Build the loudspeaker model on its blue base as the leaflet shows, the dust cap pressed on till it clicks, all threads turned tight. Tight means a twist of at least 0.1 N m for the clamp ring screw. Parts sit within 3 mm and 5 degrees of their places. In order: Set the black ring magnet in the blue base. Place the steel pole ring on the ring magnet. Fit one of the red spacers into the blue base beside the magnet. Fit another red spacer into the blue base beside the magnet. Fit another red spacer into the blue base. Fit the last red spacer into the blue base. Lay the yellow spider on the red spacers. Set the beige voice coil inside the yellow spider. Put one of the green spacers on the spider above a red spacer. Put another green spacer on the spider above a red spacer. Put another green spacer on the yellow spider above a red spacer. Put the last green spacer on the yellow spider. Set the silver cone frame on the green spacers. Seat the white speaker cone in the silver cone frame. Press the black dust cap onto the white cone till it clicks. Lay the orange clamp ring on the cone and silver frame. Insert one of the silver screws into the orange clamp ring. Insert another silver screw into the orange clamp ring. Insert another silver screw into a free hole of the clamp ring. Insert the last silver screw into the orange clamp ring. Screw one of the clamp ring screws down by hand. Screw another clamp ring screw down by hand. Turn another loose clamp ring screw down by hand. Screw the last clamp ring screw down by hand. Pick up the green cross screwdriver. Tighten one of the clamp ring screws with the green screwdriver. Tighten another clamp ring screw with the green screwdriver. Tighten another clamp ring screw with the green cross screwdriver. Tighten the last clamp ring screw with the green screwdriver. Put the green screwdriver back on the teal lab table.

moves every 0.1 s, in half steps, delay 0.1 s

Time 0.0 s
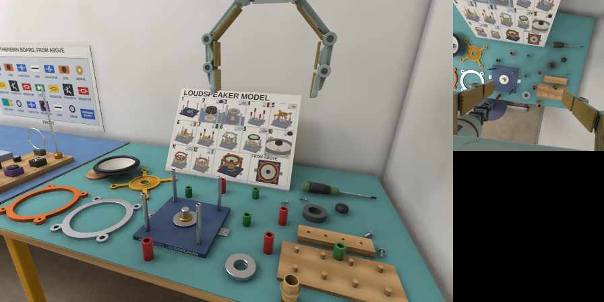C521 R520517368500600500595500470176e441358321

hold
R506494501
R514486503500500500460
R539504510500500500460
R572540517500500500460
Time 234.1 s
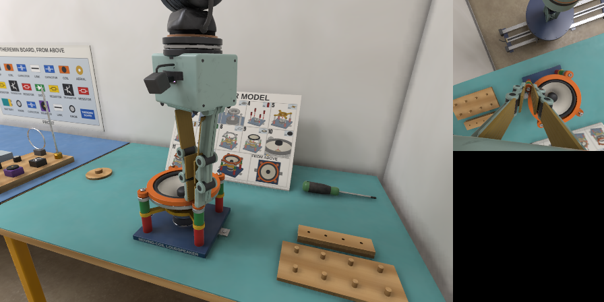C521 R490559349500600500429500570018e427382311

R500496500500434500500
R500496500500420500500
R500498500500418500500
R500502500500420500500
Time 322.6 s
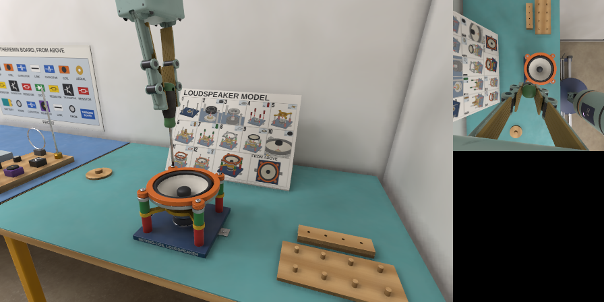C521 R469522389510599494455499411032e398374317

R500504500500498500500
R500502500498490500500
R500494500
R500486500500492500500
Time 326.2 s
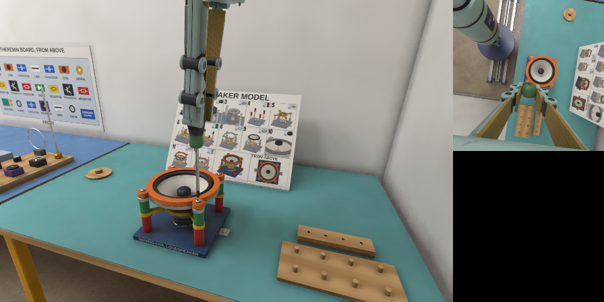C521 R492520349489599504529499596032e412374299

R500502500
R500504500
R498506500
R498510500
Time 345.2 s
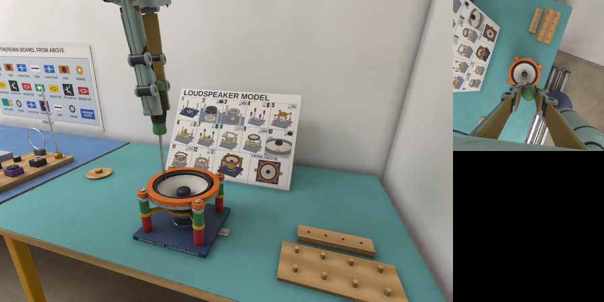C521 R471519364510599499495499400032e390369299

R529500510500430500500
R530498513500432500500
R530500513500434498500
R530500511500434498500
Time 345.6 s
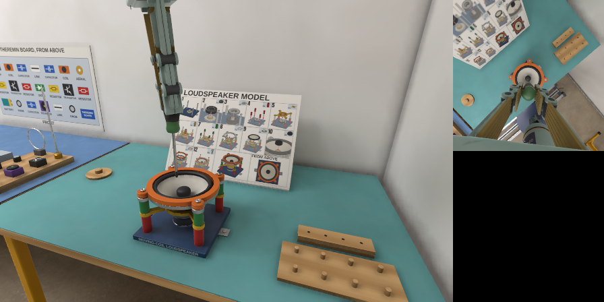C521 R477519367509600504546499411032e394369300

R530498513502432498500
R532500513500432498500
R532502513500434498500
R532500515500432498500
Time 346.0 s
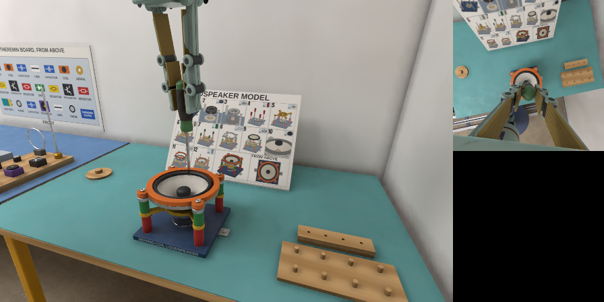C521 R484520369506599508583499445032e399371302

R530498513500432500500
R530500513500430500500
R530500513500430500500
R530500514500428498500
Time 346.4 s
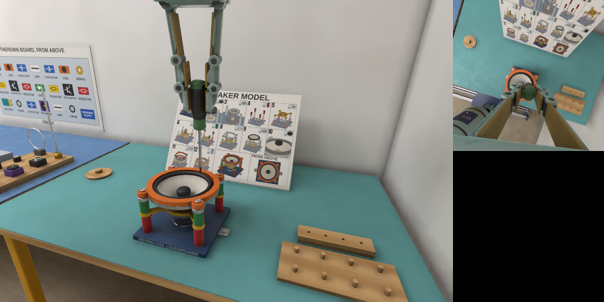C521 R490519372501600510600500494032e407373305

R528502514500426498500
R526500512500424498500
R524500511502422500500
R524500513502422500500
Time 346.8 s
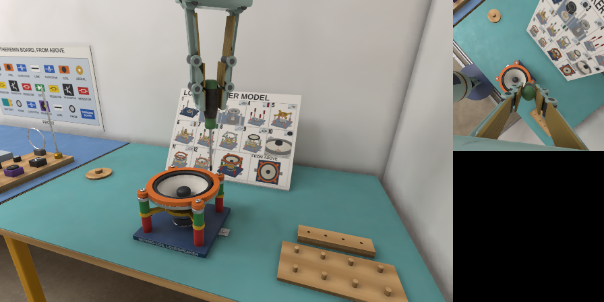C521 R496519375496600509588499548032e414376309

R520502512500420498500
R516500510500418498500
R512500509500418498500
R509500506500416500500
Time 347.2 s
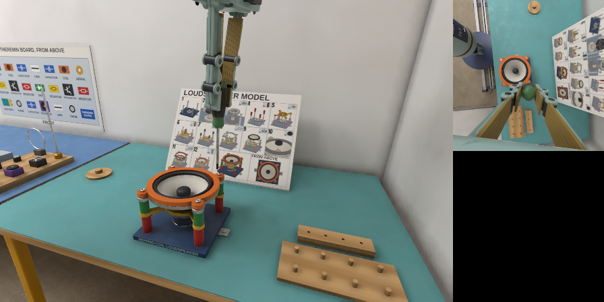C521 R500519378491599505545499589032e421380313

R503502505500416500500
R502508502500416498500
R500508502500436498500
R500504500500470500500
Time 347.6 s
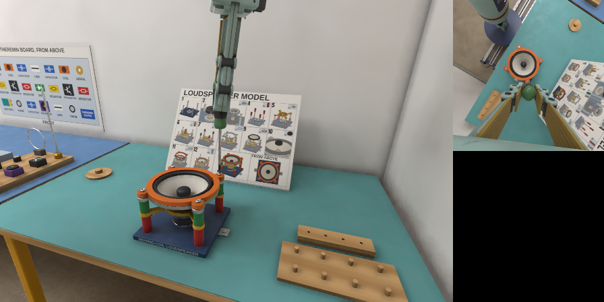C521 R501521379490600499480499598032e424382318

R500500500500492500500
hold
hold
R500502500
R500506500
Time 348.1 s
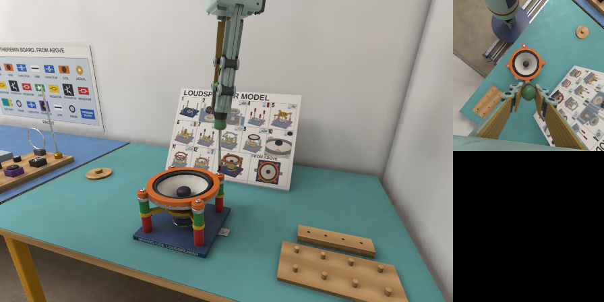C521 R501521379490600499477499597032e424383318

R500510500
R500510500
R500508500
R500506500
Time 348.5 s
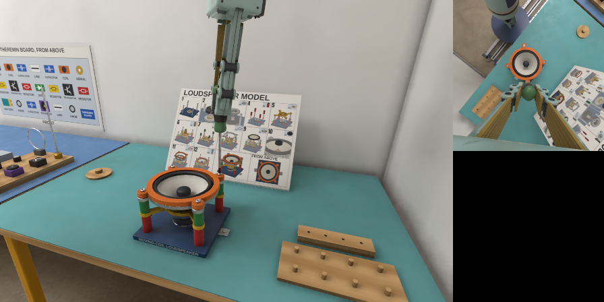C521 R501523379490600498477499597033e425383319

hold
R500504500500502500500
R500504500500516500500
R500504498500536500500
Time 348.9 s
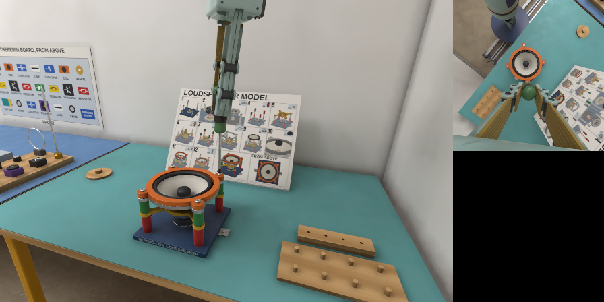C521 R501523379490600499477499597032e425383318

R500504498500560500500
R500504498500576500500
R500504498500584500500
R498504498500586500500
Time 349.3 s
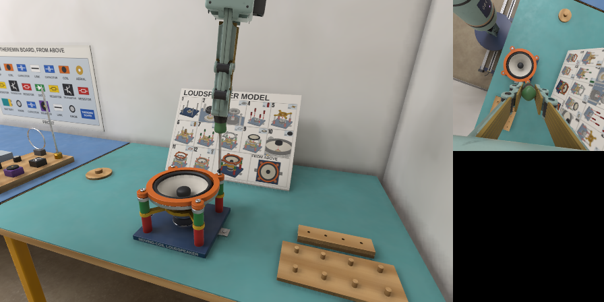C521 R501523378491600503524499597032e424382316

R498504498500586500500
R498504500500584500500
R498504500500582502500
R498504500500582502500
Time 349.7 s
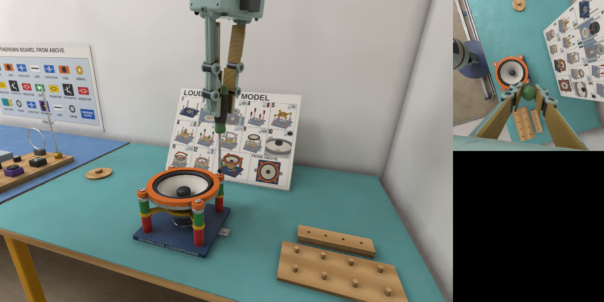C521 R501523378494600508572499569032e421380313

R498504500500580500500
R498504500500578500500
R498504502500576502500
R498504502500574502500
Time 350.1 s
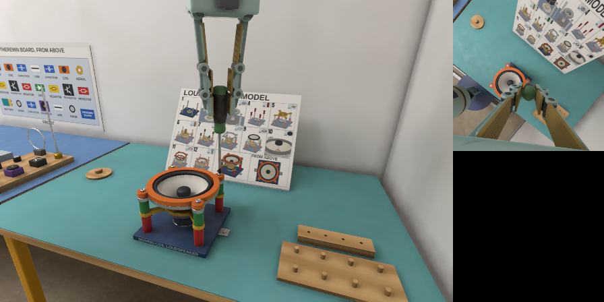C521 R500523378501599510600498509033e416378311

R498504500500560500500
R498504500502532500500
hold
R500504500500500502500
